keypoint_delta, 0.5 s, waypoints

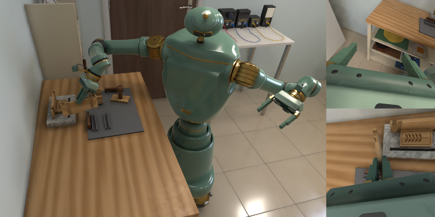R -347 742 974, -49 80 -35, -50 8 86, 9. L 485 666 826, -76 48 -44, -49 2 87, 110. Base. Camera 1728, 4 62 79, 100 -6 0

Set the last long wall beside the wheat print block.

R485494487458501576490501565 L500500500 B500500500
